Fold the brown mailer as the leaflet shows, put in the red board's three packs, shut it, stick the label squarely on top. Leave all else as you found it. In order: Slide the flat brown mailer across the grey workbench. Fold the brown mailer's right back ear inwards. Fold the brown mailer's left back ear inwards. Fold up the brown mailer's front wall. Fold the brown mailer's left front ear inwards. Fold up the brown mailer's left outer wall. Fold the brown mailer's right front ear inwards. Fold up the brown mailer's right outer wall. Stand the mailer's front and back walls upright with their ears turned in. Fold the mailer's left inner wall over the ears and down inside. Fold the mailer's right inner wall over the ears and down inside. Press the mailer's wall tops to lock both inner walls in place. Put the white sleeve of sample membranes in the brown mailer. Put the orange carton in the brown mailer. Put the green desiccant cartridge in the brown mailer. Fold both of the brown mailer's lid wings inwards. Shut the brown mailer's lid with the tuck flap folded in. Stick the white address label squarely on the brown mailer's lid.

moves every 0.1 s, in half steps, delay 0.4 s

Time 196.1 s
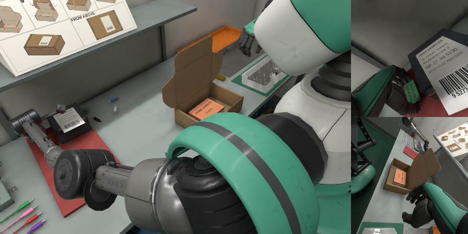C542 R575614474500600500411500455032t515524624i521570626m504570625r487571621l473573609e636581418 L377658397496600504567506426058t515495624i521423625m504423625r487425622l472394601e455597320

L514436486503504510500t500484499
L529424476506508513500l500502501
L548420471506512515500
L568422468504514516500
L585434471502516514500i499508499l500499499e492504406
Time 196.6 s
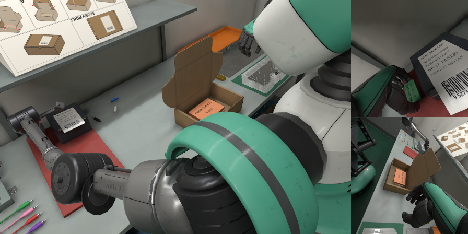C542 R575615474500600500411500455032t515524624i521570626m504570625r487571621l473573609e636581418 L377654397495600505567507426056t516493624i521422625m504422625r487427621l472393600e454599316

L598450478499516510500
L605466483497516505500
L607476486494514503500
L609484488494514501500
L612492492494514499500
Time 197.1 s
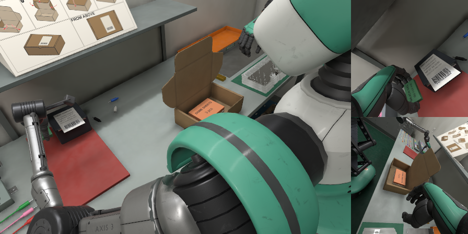C542 R575614474500600500411500455032t515524624i521570626m504570625r487571621l473573609e636581418 L391634390482598510557519420056t515493624i521422625m504422625r487427621l471395601e451605291

L611498496493514497500
L611502498491514495500
L611504500491514495500
L611506502493514495500
L610508506493514495500
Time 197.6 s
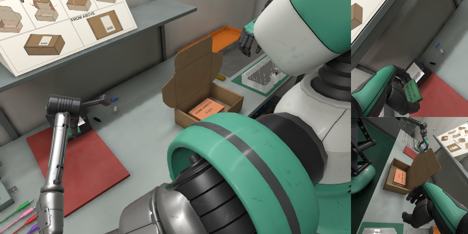C542 R575614474500600500411500455032t515524624i521570626m504570625r487571621l473573609e636581418 L419628386479597509545518413055t515493624i521422625m504423625r487427621l471394601e452604278

L610508508495514493500
L609508510495516493500
L609510514495516495500
L608512519495514495500t499484499e517524548
L606510523497514494500
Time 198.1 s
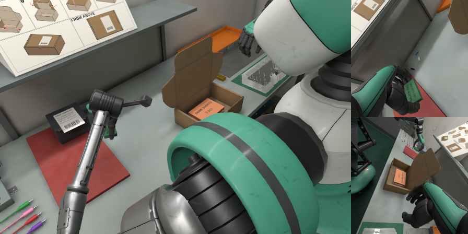C542 R575614474500600500411500455032t515524624i521570626m504570625r487571621l473573609e636581418 L449630386483598505534511407055t515493624i521422625m504423625r487427621l471394601e454608280

L605508529497514494500
L604510535499514494500
L599508544499514496500
L595506553501514496500
L590504562502512498500
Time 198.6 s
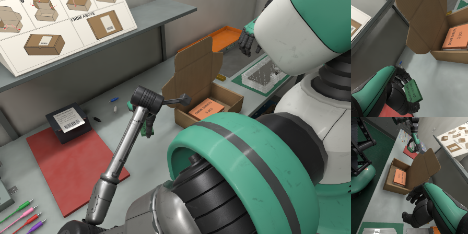C542 R575614474500600500411500455032t515524624i521570626m504570625r487571621l473573609e636581418 L478632390488599503522506403055t515493624i521422625m504422625r487427621l471394601e458615290

L585504570504510497500
L580504577504508497500
L573506582504506499500
L565506587504506501500e548484578
L562506590
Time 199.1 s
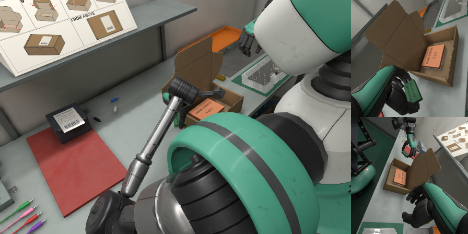C542 R575614474500600500411500455032t515524624i521570626m504570625r487571621l473573609e636581418 L504635403492600504510505401055t515493624i521422625m504422625r487427621l471394601e469621310

L558506593502502500500
L550506582502502500500e545468562
L527504549e519476536
Le501490510
hold
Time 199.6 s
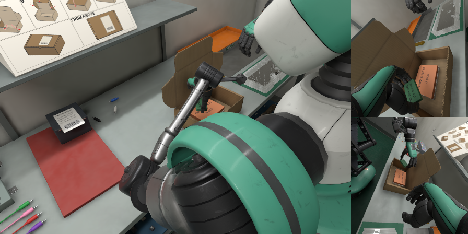C542 R575615474500600500411500455032t515524624i521570626m504570625r487571621l473573609e636581418 L523636425492600506504506400055t514493624i521422625m504422625r487427621l471394601e483619331

hold
hold
L504526497
L505552495
L503566495
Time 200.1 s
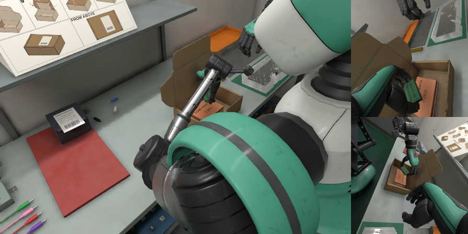C542 R575614474500600500411500455032t515524624i521570626m504570625r487571621l473573609e636581418 L530637436492599507503507400055t514493624i521422625m504422625r487427621l472394601e489614340

L502564498
L500552498t501484500m500507499r501500501
L500536500
L500518500
L498512498500500500500t502484499r501502500
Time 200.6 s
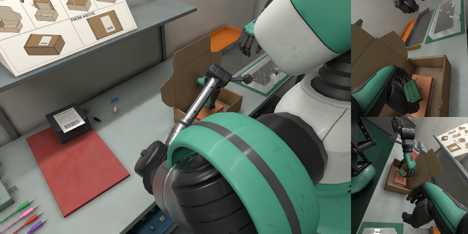C542 R575615474500600500411500455032t515524624i521570626m504570625r487571621l473573609e636581418 L531646436492599507503507400055t514493624i521422625m504422625r487427621l472394601e490617337

L498512498
hold
Lt502488500i500506500m500505499
L498506498t501496500i500502500m500502500r500501500
L498502498t500501500i500499500m500499500r500499500
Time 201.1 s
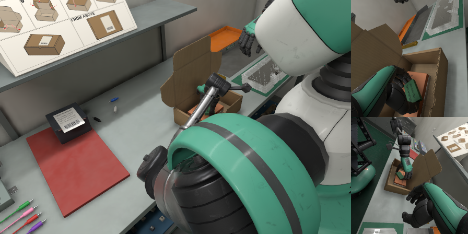C542 R575614473500600500411500455032t515524624i521570626m504570625r487571621l473573609e636581418 L531653436493599507503507400055t513493624i521422625m504422626r487427622l472394601e491619336

L498500498t500501500m500499500r500498500l500498499
L498496498t500502500i500498500m500498500r500497500l500497498
L500476498t500502500i500498500m500498500r500497500l500497498
L500454500t500505500i500493500m500493500r500493500l500494495
L500442502t500506500i500489500m500489499r500487500l500494496
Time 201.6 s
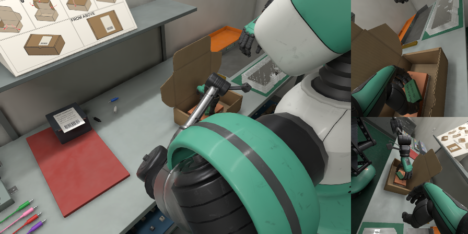C542 R575615474500600500411500455032t515524624i521570626m504570625r487571621l473573609e636581418 L531653436493600506503507400058t514494624i521421626m504421626r487427622l472394601e491619336

L498438498t501503500r500487499l500493495e488480516
L491424483t501499500r500491499l499494495e479478509
L485408468l499495495
L482400458l499500500
L479400457l500503503
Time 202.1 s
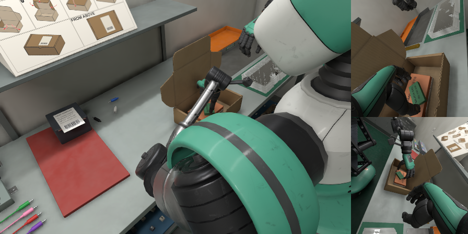C542 R575614474500600500411500455032t515524624i521570626m504570625r487571621l473573609e636581418 L531645435493599507503507400071t514499624i521413626m504413626r487417622l472388596e490617337

L480398458l500504503e465464511
L482398458l500504503e448438516
L482398458l500504503e436416515
L482398458l500504503e435404512
L482398458l500504503e440398505
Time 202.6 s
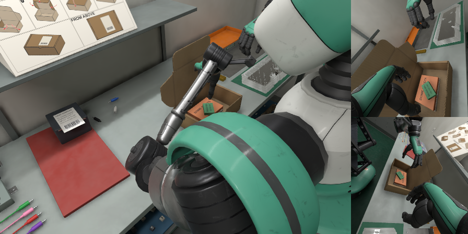C542 R575614474500600500411500455032t515524624i521570626m504570625r487571621l473573609e636581418 L527622428492599508503508400075t515498624i521409626m504409625r487409622l472385594e484612339

L482406460l500504503e449402497
L488440473e469436496
L496478488l500503502e490476497
Ll500504502
L500498502l500504502
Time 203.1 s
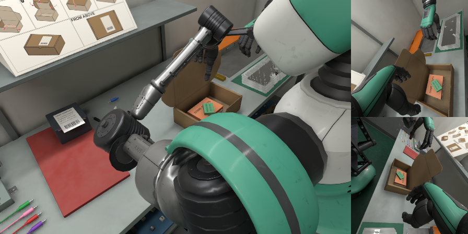C542 R575615474500600500411500455032t515524624i521570626m504570625r487571621l473573609e636581418 L522595417492599508503508400075t515498624i521409626m504409625r487409621l472391599e469591342

Ll500504502
Ll501504503
L500498500
Ll500504502
hold
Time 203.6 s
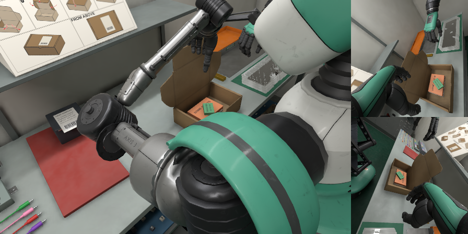C542 R575614474500600500411500455032t515524624i521570626m504570625r487571621l473573609e636581418 L521588413492599507503507400075t515498624i521409626m504409625r487409621l472397603e465583341

L502498500l500502501
Ll500502501
Ll500504502
B499499500
Ll500502501 B496496501
B491491503
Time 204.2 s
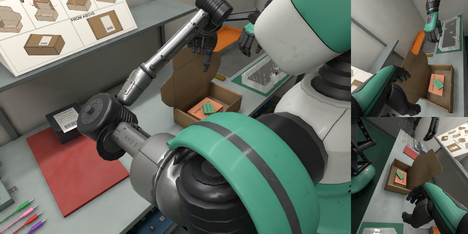C542 R575614474500600500411500455032t515524624i521570626m504570625r487571621l473573609e636581418 L521587414492599507503507400074t515498624i521409626m504409625r487409621l472403606e465583341

B486486505
B481482506
B477478507
B474474509
B471471510
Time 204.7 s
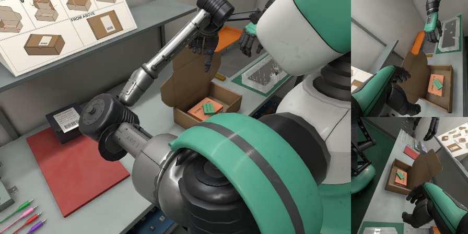C542 R576615474500600500411500455032t515524624i521570626m504570625r487571621l473573609e638581418 L522588413493599507503507400074t515498624i521409626m504409625r487409621l472407608e467583340

B468469510
B466467511
B464465512
B463464512
B463463512
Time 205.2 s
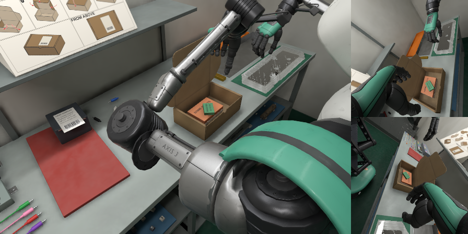C542 R589614471500600500412500452032t515524624i521570626m504570625r487571621l473573609e652581417 L537587409492599507506507400074t515498624i521409626m504409625r487409621l472407608e484583335

B464464512
B465465511
L498500500 B467467511
B469469510
B472473509
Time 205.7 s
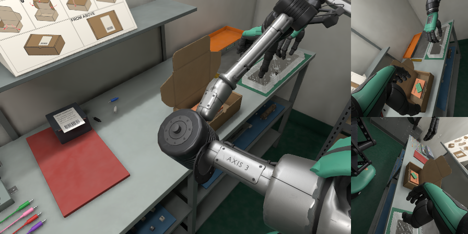C542 R609614467500600500414500448032t515524624i521570626m504570625r487571621l473573609e674581417 L559587403492599507510507401074t515498624i521409626m504409625r487409621l472407608e509583327

B475476508
B479479507
B483483506
B488488504
B492493502
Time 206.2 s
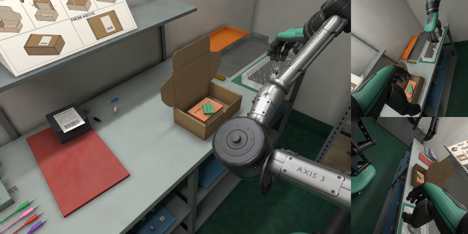C542 R627614465500600500416500445032t515524624i521570626m504570625r487571621l473573609e694581417 L580587399491599506514507401074t515498624i521409626m504409625r487409621l472407608e533583321

hold
hold
hold
hold
hold
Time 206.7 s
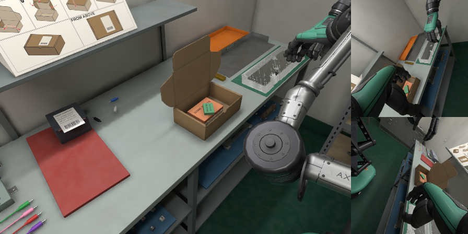C542 R636615465500600500417500444032t515524624i521570626m504570625r487571621l473573609e703581418 L590587398491599506516507402074t515498624i521409626m504409625r487409621l472407608e544583318

hold
hold
hold
hold
R500502500 L500502500
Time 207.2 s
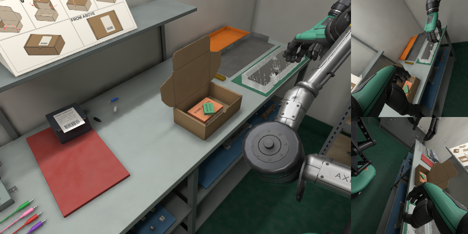C542 R636615465500600500417500444032t515524624i521570626m504570625r487571621l473573609e703581418 L589587398491599506516507402074t515498624i521409626m504409625r487409621l472407608e544583318

R500512500e496518501 L500510500e503520504
R500524500e494536503 L500522500e503538510
R500534500e496550503 L498536500e502550514
R498540500e497554505 L498542502e500556514
R498550500498500498500e497558505 L498548502e500560514
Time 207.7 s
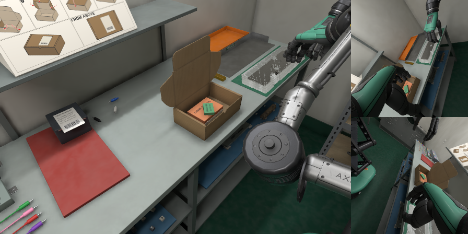C542 R636615465500600500417500444032t515524624i521570626m504570625r487571621l473573609e703581418 L590588398491599506516507402074t515498624i521409626m504409625r487409621l472407608e544583318

R500554500e499558504 L500552500500500498500e500564512
R500548500e501556504 L500548500e498560514
R500542500e503554504 L500544500e498556516
R500544500e503552504 L500544500e498556516
R500540500e503550506 L500540500498500500500e499552518
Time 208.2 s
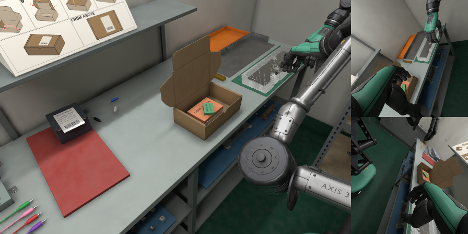C542 R635625465501600500417500444032t515524624i521570626m504570625r487571621l473573609e703594418 L589597398492599506516507402074t515498624i521409626m504409625r487409621l472407608e544596321

R500540500e503550506 L500540500e497552519
R500544500e503552506 L500544500e497556519
R500542500e503552506 L500542500e497556519
R500540500e503550506 L500540500e497554519
R500540498e503548506 L500540500e497552521
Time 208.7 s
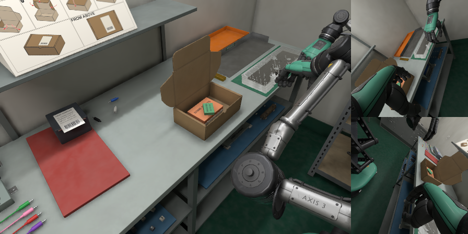C542 R635637465501600499417500444032t515524624i521570626m504570625r487571621l473573609e703608419 L589610398492600505516506402074t515498624i521409626m504409625r487409621l472407608e544612325

R500542498e503550506 L500542498e497556521
R500542500e503550506 L500542498e497556523
R502542500e503550506 L500542500e495554523
R502540500e503548506 L502540500e491546522
R500538500e503546506 L502538500e487538520
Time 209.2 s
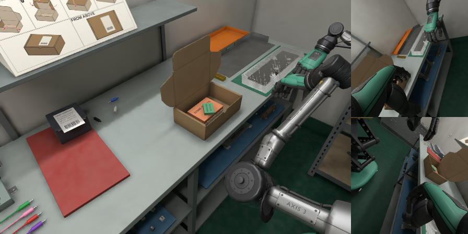C542 R635649465501600499417500444032t515524624i521570626m504570625r487571621l473573609e704622421 L589622398492600505516506402074t515498624i521409626m504409625r487409621l472407608e543626330

R500536500e503546508 L500536500e481530519
R500540498e503548506 L500540500e476528518
R500540498e503550506 L500540498e474524516
R500536500e503548506 L500540500e476526516
R502532500e501548506 L496548503498500498500e482542517
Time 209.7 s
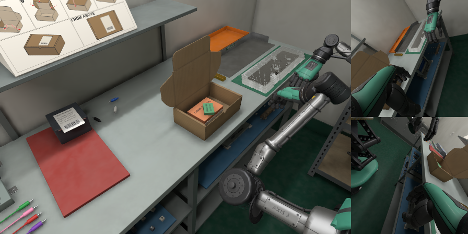C542 R635660465501600499417500444032t515524624i521570626m504570625r487571621l473573609e705635422 L589633398492600505516506402074t515498624i521409626m504409625r487409621l472407608e541639335

R502526498e501550506 L495552507495500497500e489554520
R500516498500500502500e499544506 L495542507497500494500e495550519
Re497528505 L496522503e497528510
R502496498
R502496498502500500500
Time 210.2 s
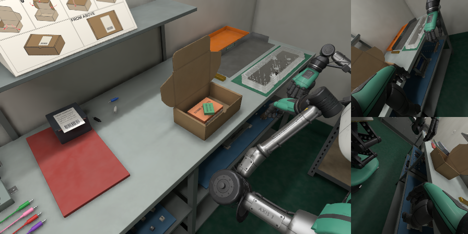C542 R636670465501600499417500444032t515524624i521570626m504570625r487571621l473573609e706647424 L589644398492600504516506401074t515498624i521409626m504409625r487409621l472407608e535648340

L500504500498500500500
hold
Lt500498500m500501500r500501500
R490490501492508503500 L480496503505498491500t500493500i500506500m500506500r500506500l500506501e481502479
R474474502485520508500 L451490511513494480500t500488500i500511500m500512500r500512500l500511501e451502444
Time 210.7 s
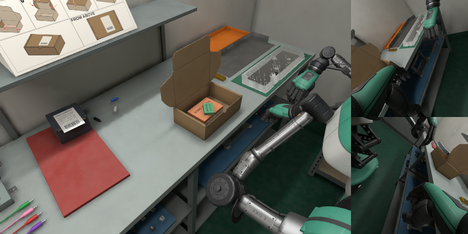C542 R636671464500600500417500444032t515524624i521570626m504570625r487571621l473573609e705653425 L588650399495600503516504401074t515498624i521409626m504409625r487409621l472407608e534654342

R460464504479528509500 L427486515518492471500t500487500i500511500m500512500r500512500l500512501e438504422
R456464504475530510500 L421482516517490467500t500488500i500511500m500512500r500512500l500512500e448518423
R454466507473530510500 L421480516515488465500t500490500i500511500m500510500r500506500l500505500
R454466507473528510500 L421478516515486465500t500499500i500502500m500501500r500505500l500504500
R454468507473526508500 L421476512513484468500t500494499i500504499m500502499r500504500l500503500
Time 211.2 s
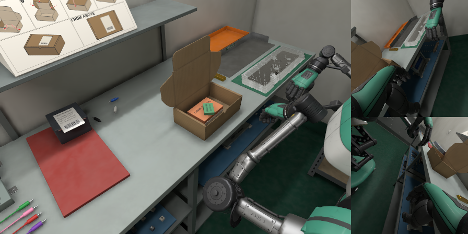C542 R633669465497600495414495449032t515524624i521570626m504570625r487571621l473573609e704654425 L584649401501600507519506402061t515491624i521415626m504415625r487415622l473414609e530654337

R453470509473526508500 L420474508513484468500t500498500i500503500m500503500
R451472511471526508500 L420474504511482468500i500503500m500501500
R451472511469526507500 L419476502510480468500t500494499i500505499m500503500
R449474511468524505500 L421476497510480470500t500499500i500501500m500501500
R449474511470524504500 L421476495510478470500t500495499i500503500m500502500
